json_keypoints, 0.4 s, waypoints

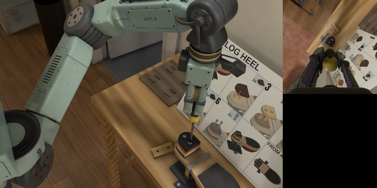R 636 -77 1117, 1 -1 -100, 67 75 0, 31. Base. Camera 319 -461 1691, 28 60 -75, 91 -42 0
{"arm": {"points": [634.8, -76.3, 1237.2, 618.8, -96.0, 1117.2, 652.6, -58.1, 1117.2]}, "base": [0.0, 0.0, 0.000]}

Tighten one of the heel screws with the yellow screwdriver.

{"arm": {"points": [636.1, -77.3, 1244.6, 632.0, -97.1, 1124.5, 642.4, -56.8, 1124.7]}, "base": [0.1, 0.0, 0.000]}
